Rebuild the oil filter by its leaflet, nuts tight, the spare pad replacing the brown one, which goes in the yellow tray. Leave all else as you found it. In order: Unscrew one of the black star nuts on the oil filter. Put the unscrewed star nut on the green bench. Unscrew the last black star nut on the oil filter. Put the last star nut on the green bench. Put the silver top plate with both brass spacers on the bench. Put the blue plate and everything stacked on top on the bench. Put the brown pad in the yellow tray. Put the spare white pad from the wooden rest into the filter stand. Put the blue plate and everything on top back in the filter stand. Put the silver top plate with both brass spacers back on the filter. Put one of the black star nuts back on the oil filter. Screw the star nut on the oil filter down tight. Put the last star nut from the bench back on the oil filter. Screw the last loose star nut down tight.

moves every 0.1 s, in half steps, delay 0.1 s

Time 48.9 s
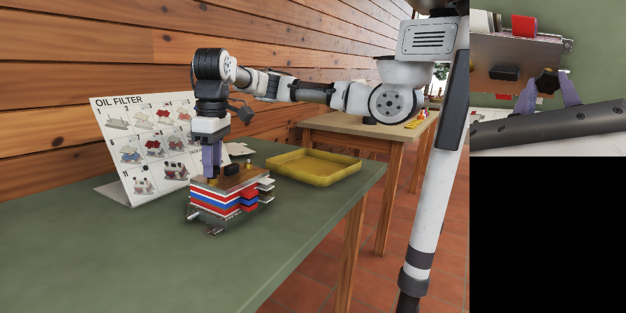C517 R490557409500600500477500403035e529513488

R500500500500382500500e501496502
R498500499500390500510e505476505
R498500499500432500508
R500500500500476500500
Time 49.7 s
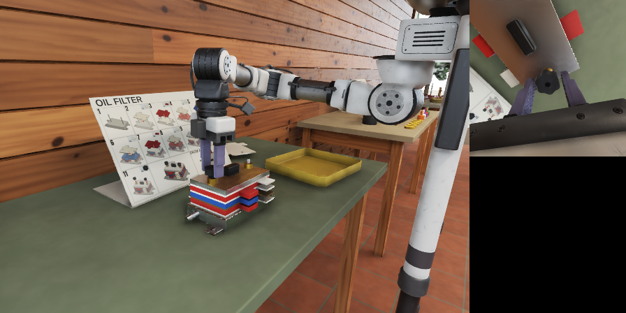C517 R490557409500600500554500416043e529511488

R500500500500612500500e502486501
R500500500500616500500
R499500502500618500500e504480501
R500500500500618500500
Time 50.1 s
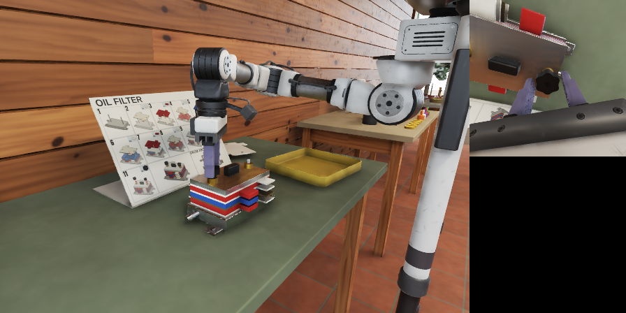C517 R490557409500600500474500404043e530509488

R500500500500616500500e504480501
R500500500500616500500
R500500500500618500500e504482501
R500500500500618500500
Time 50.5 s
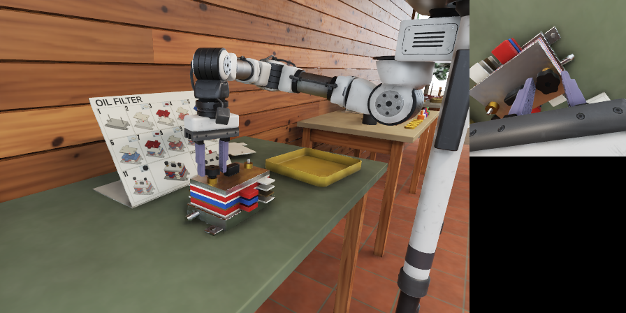C517 R490557409500600500409500458043e530504488

R500500500500616500500e502482499
R501500498498616499500e504478499
R500500500498616499500
R500500500500616500500e506476500
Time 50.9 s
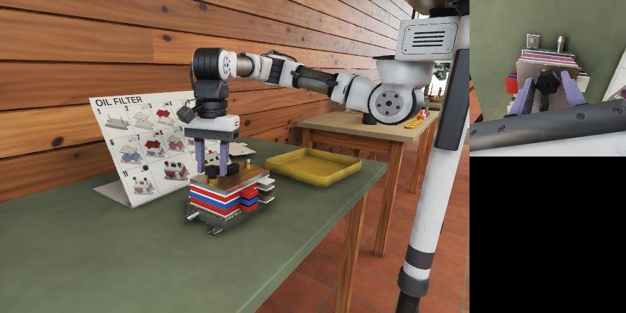C517 R490557409500600500410500543043e531500488

R500500500500616500500
R500498500500618500500e507472498
R500500500500618500500
R500500500498616499500e507470496
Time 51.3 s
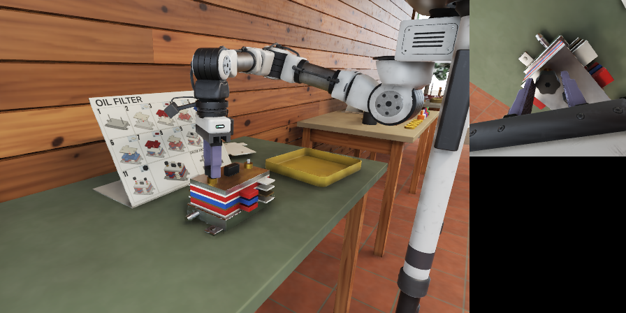C517 R490557409500600500475500597043e532495488

R500500500498616499500
R500498500500618500500
R500500500500618500500e500500500
R498500499500616500500
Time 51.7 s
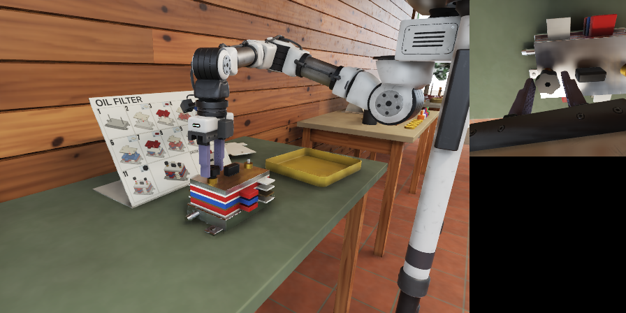C517 R490557409500600500559500581043e533489487

R500500500498616499500
R500500500499608502482e507474496
R500500500500568500500
R500500500500524500500
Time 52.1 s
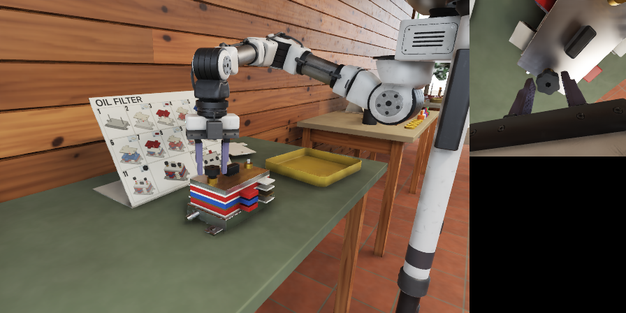C517 R490557409500600500599500514043e534487486

R500500500500504500500
hold
hold
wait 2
R499500502499452502500e499510504
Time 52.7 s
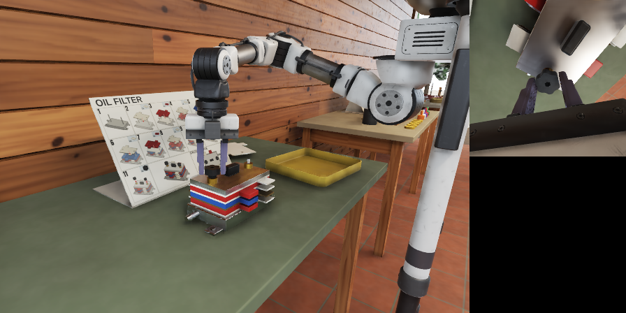C517 R490557408500600500600500509037e534486486

R499500502500404500500
R499500502500384500500e493532509
R498500499499384502500
R498500499499384502500e495526505
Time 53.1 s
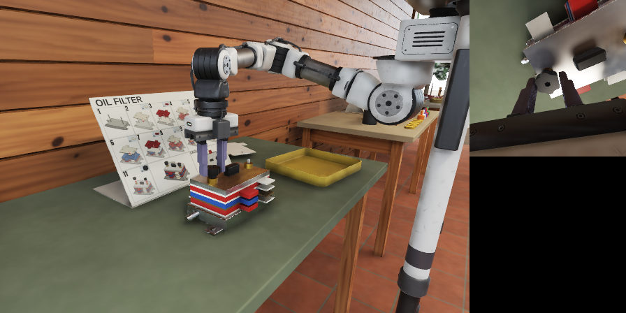C517 R490557409500600500572500570037e533491487

R498500499499384502500
R498500499499384502500e495528505
R498500499499384502500e495522503
R498500499499384502500
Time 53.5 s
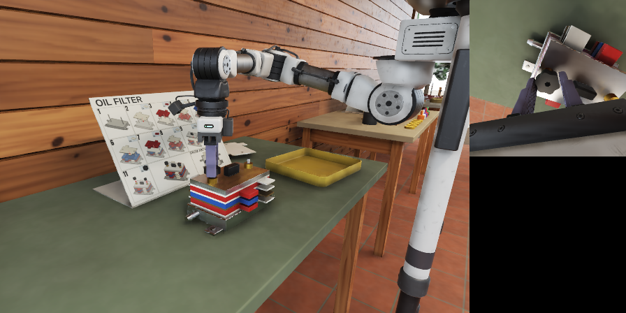C517 R490557409501600500493500600037e532497488

R498500499499384502500e496522501
R498500499499382502500
R498500499499382502500e498518501
R498500499500384500500
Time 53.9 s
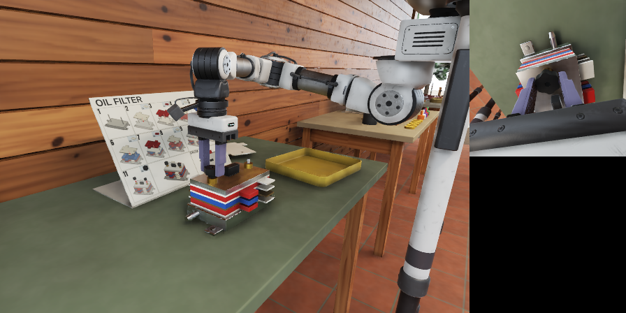C517 R490557409501600500419500559037e531502488

R498500499500384500500e496516499
R498500499499384502500
R500500500499384502500e498520501
R500500500500384500500
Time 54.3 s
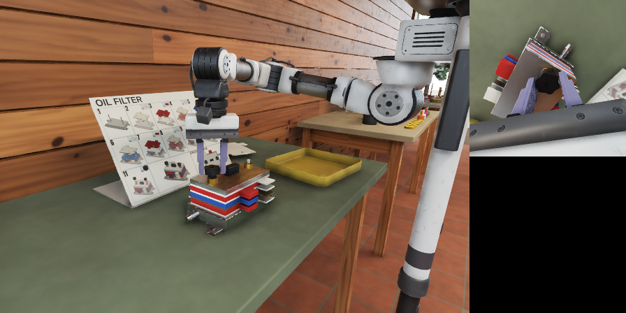C517 R490557409500600500403501477037e530506488

R500500500500384500500e498512499
R500500500500384500500
R500500500500382500500e498514499
R500500500500382500500
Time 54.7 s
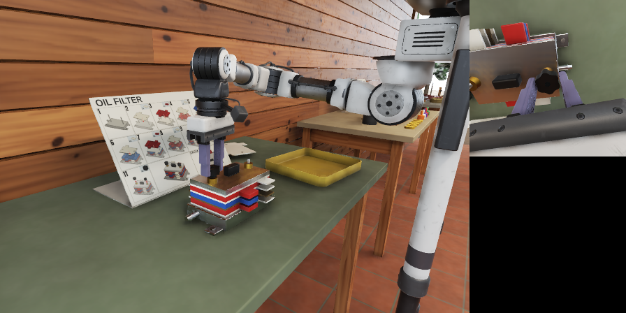C517 R490557409500600500455500411037e529509488

R500500500500384500500e499512502
R500500500500384500500
R500500500500392500510e500506500
R500500500500432500506
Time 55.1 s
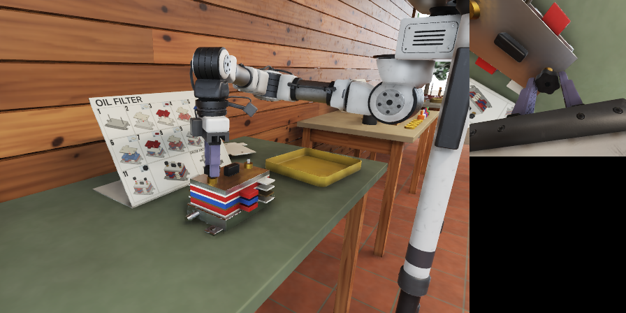C517 R490557409500600500539500408037e529512488

hold
R500500500500496500500
hold
hold
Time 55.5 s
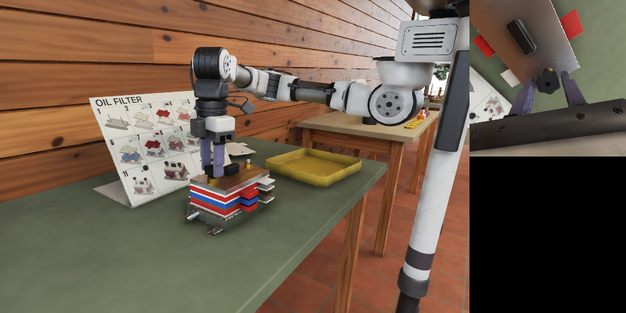C517 R490557409500600500557500418043e529513488

R500500500500508500500
R500500500500548500500
R500500500500592500500e501492502
R500500500500614500500
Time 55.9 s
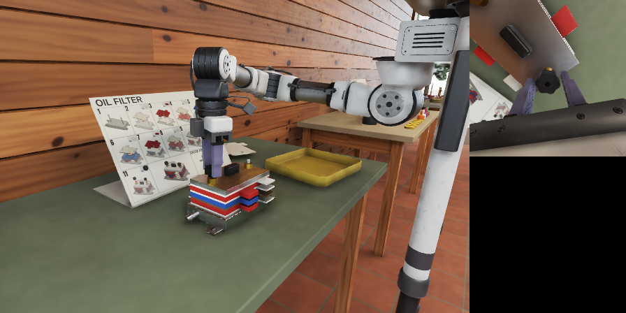C517 R490557409500600500535500406043e529513488

R500500500500618500500e503484503
R500502500500616500500
R500500500500616500500e502486501
R500500500500616500500
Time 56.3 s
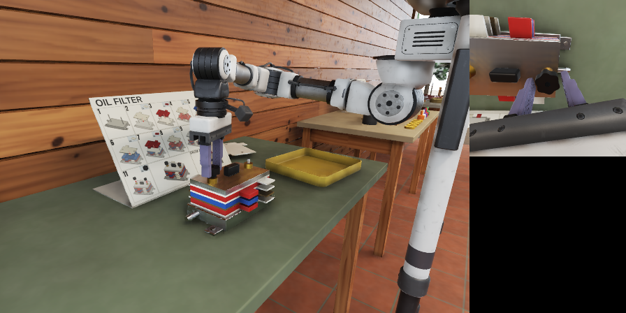C517 R490557409500600500451500413043e529510488

R500500500500618500500e504480501
R500500500500618500500
R500498500500616500500e504482501
R500498500500616500500
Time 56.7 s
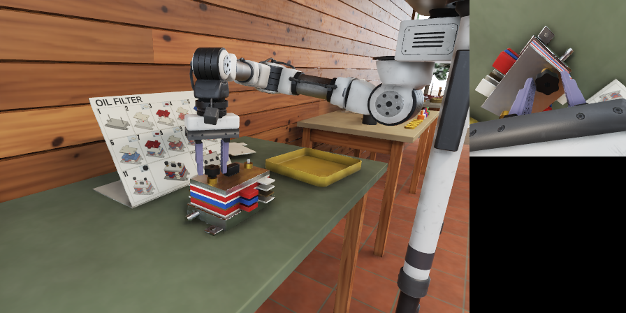C517 R490557409500600501402500482043e530506488

R500500500498618499500e504482501
R500500500498618499500
R500500500500616500500e504478499
R501500498500616500500
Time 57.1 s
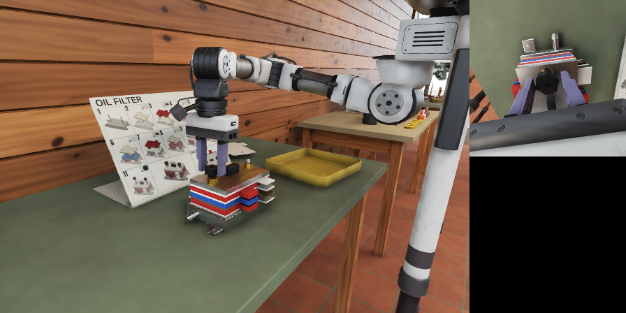C517 R490557409500600500423500564043e531503488

R500500500500616500500e506474500
R500500500500616500500
R500500500498616499500e506476500
R500500500498618499500
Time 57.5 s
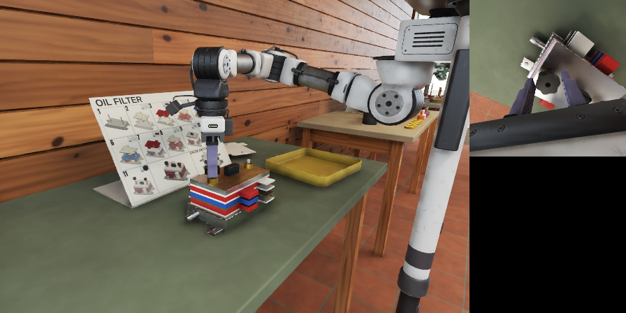C517 R490557408500600500499500600043e532497488

R499500502500618500500e507472498
R500500500500616500500
R500500500500616500500e508468494
R500500500498616499500
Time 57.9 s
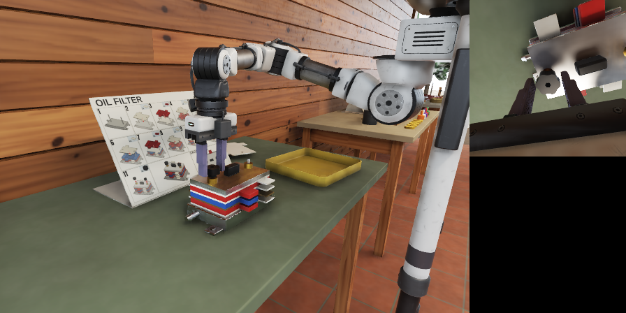C517 R490557409500600500576500564043e533492487

R500498500500610500482
R500498500500568500500e505480495
R500500500500524500500
hold
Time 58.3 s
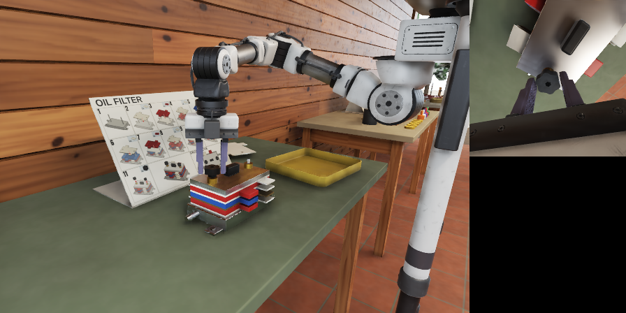C517 R490557409500600500600500507037e534486486

hold
hold
R500500500499452502500
R500500500499402502500e495526509
R500500500499384502500
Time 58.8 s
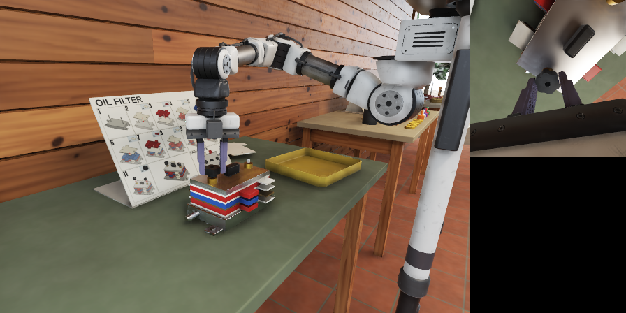C517 R490557409500600500595500530036e534488486

R498500499499384502500e494528507
R498500499499384502500
R498500499499382502500e495526505
R498500499499382502500
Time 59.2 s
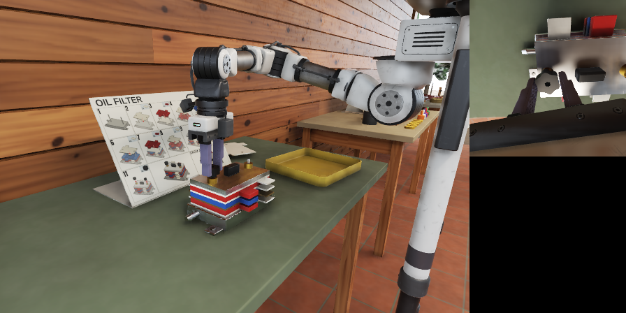C517 R490557409501600500538500592036e532494488

R498500499499384502500e495524503
R498500499499384502500
R498500499500382500500e497520503
R498500499500382500500
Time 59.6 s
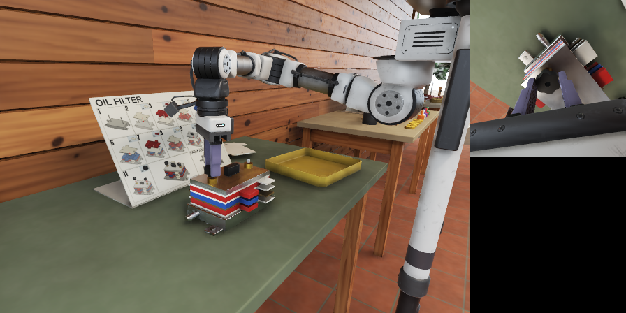C517 R490557409501600500454500589036e531500488

R498500499499384502500e496522501
R498500499499384502500
R498500499500382500500e498516501
R498500499500382500500
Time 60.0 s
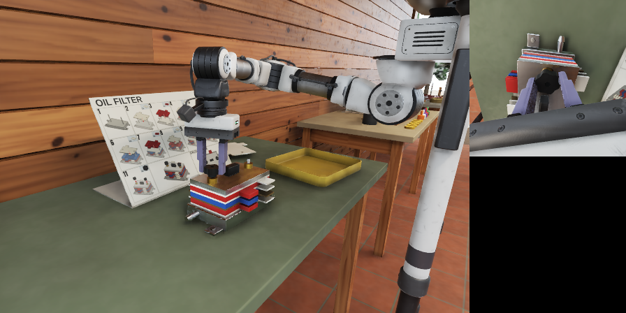C517 R490557409500600500402500521036e530504488

R500500500499384502500e498514499
R500500500500384500500
R500500500500382500500e498512499
R500500500499382502500
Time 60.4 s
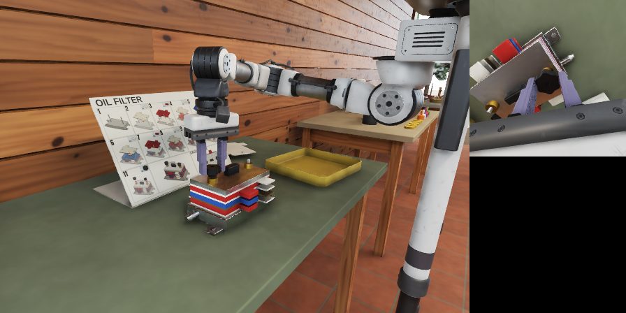C517 R490557409500600500421500439036e530508488

R500500500500384500500e498512499
R500500500500384500500
R500500500499382502500e498514499
R500500500500382500500
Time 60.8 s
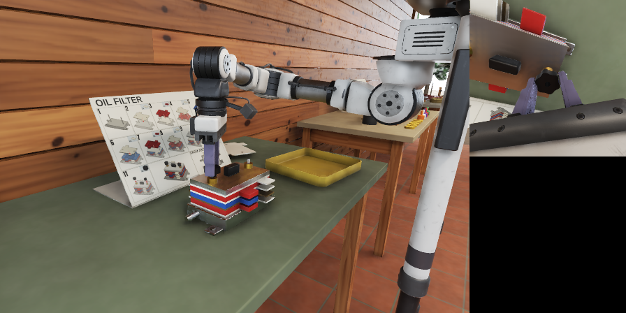C517 R490557409500600500496500400036e529511488

R500500500500392500510e500506500
R500500500500432500507
R500502500500474500500
hold
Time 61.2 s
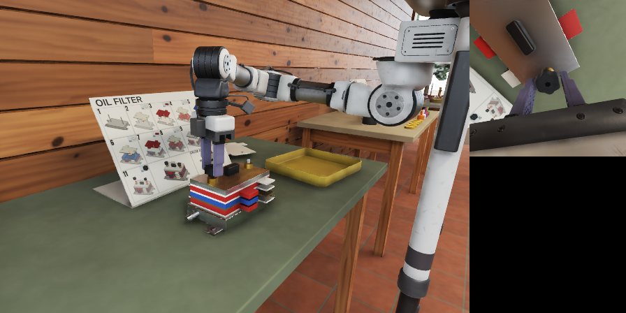C517 R490556409500600500556500417046e529513488

R500500500500508500500
R500500500500550500500
R500500500500594500500e501492502
R500500500500614500500
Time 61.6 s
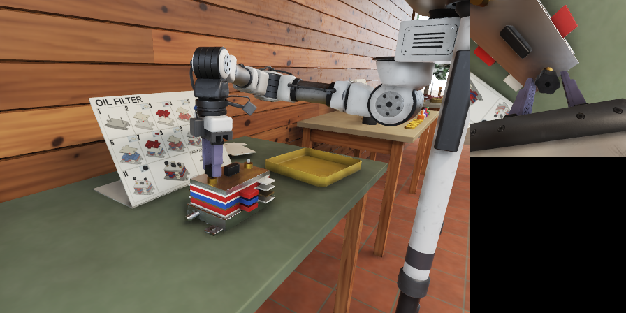C517 R490557409500600500535500406043e529513488

R500500500500616500500e503484503
R500500500500616500500
R500498500500618500500e502486501
R500500500500618500500
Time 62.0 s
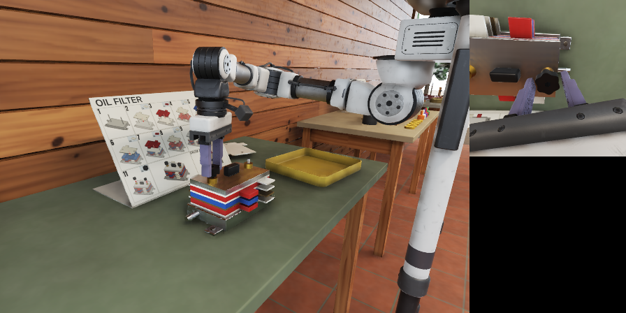C517 R490557409500600500451500413043e529510488

R500500500500616500500e504480501
R500500500500616500500
R500500500500618500500
R500500500498618499500e504482501
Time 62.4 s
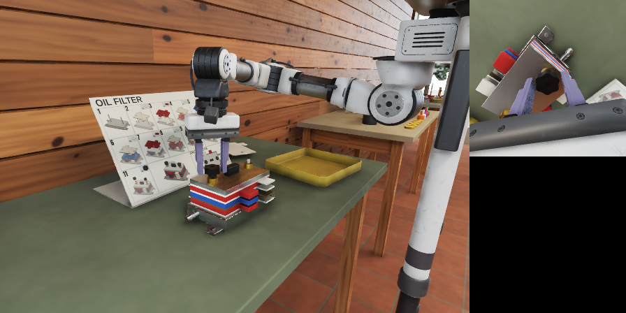C517 R490557409500600500402500482043e530506488

R500500500498616499500
R500500500500616500500e504482501
R500500500500616500500e504478499
R500500500500618500500
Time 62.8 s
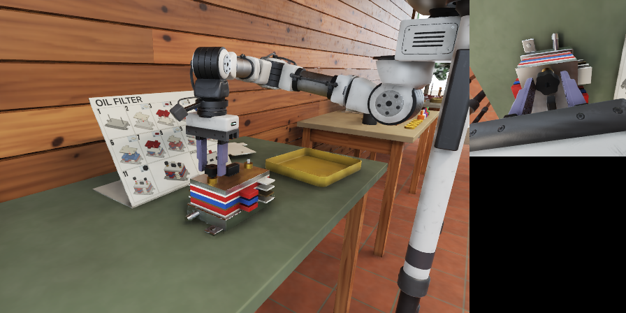C517 R490557409500600500423500564043e531503488

R500500500498618499500e504480499
R500500500498616499500
R500498500500616500500e505474497
R500500500500618500500
